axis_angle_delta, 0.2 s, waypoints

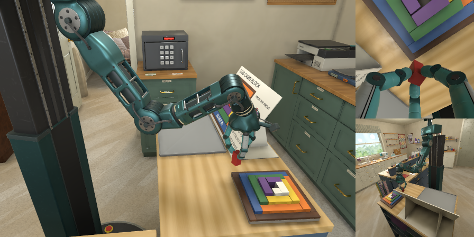R 556 35 122, -3 0 -100, -78 -63 2, 21, tips 0 -15 152, 18 10 153, -18 10 153. Base. Camera 476 -660 589, -16 87 -46, 98 18 0

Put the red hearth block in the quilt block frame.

position: 5.3 -2.8 0.0; rotation: -0.07 -0.04 -1.00 12.0; gripper: 0.6; thumb: 0.0 0.1 0.0; index: -0.8 -0.2 -0.3; middle: 0.8 -0.3 -0.3
